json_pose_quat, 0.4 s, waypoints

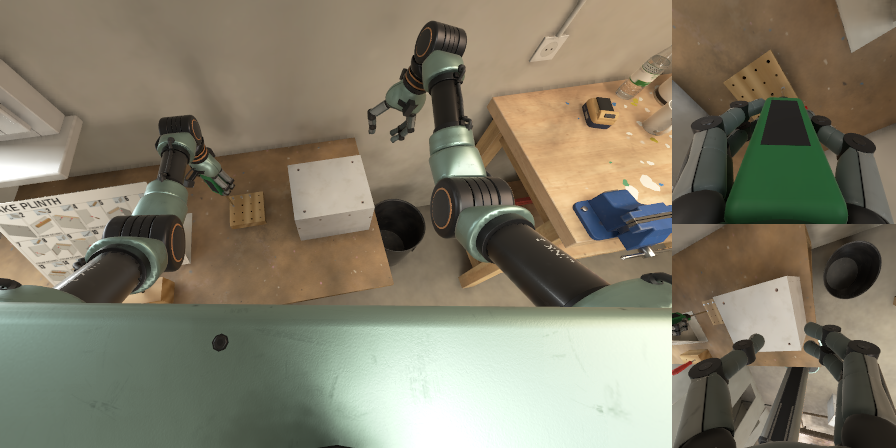R 641 -119 341, 1 29 -96, 1 -96 -29, 44, tips 0 -31 145, 12 30 147, -12 30 147. L 584 366 165, 1 1 -100, 39 92 1, 35, tips 0 26 145, 12 -26 146, -12 -26 146. Base. Camera 116 1 897, 42 0 -91, 1 -100 0
{"right": {"position": [0.641, -0.119, 0.341], "rotation": [0.149, -0.989, -0.002, -0.007], "gripper": 0.044, "thumb": [0.000, -0.031, 0.145], "index": [0.012, 0.030, 0.147], "middle": [-0.012, 0.030, 0.147]}, "left": {"position": [0.584, 0.366, 0.165], "rotation": [0.002, 0.200, 0.980, 0.004], "gripper": 0.035, "thumb": [0.000, 0.026, 0.145], "index": [0.012, -0.026, 0.146], "middle": [-0.012, -0.026, 0.146]}, "base": [0.000, 0.000, 0.000]}

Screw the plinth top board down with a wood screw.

{"right": {"position": [0.641, -0.120, 0.341], "rotation": [0.149, -0.989, -0.008, -0.004], "gripper": 0.043}, "left": {"position": [0.583, 0.367, 0.164], "rotation": [0.003, 0.344, 0.939, 0.003], "gripper": 0.021, "thumb": [0.000, -0.017, 0.120], "index": [0.012, 0.008, 0.131], "middle": [-0.012, 0.009, 0.131]}, "base": [0.000, 0.000, -0.001]}
